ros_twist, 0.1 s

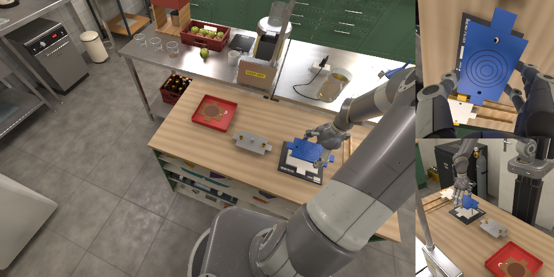R 547 -193 978, 0 0 -100, 99 12 1, 138, tips 0 -66 179, 30 70 179, 0 96 176, -30 56 178. Base. Camera 8 175 1729, 53 14 -83, 26 -97 0

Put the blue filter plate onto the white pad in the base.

twist: {linear: {x: 0.005, y: 0.002, z: -0.016}, angular: {x: 0.00, y: 0.00, z: 0.00}}
gripper: {position: 0.123}
thumb: {thumb_x: 0.000, thumb_y: 0.000, thumb_z: 0.000}
index: {index_x: 0.000, index_y: 0.000, index_z: 0.000}
middle: {middle_x: 0.000, middle_y: 0.000, middle_z: 0.000}
ring: {ring_x: 0.000, ring_y: 0.000, ring_z: 0.000}
cmd_vel: {linear: {x: 0.000, y: 0.000}, angular: {z: 0.00}}
